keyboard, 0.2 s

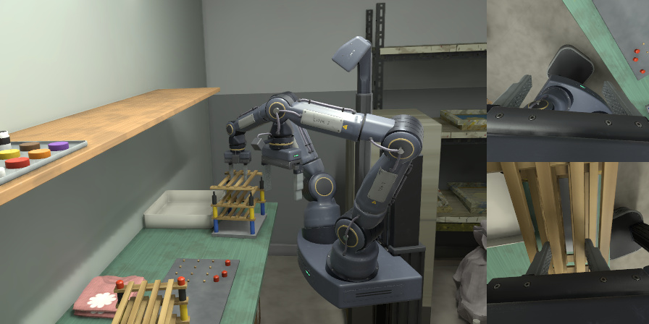R -44 563 1992, 0 100 0, 97 0 -22, 49. L 89 383 1212, 0 100 0, -62 0 79, 110. Base. Camera 793, -1 24 97, 100 4 0

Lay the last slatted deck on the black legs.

R> f7 x10
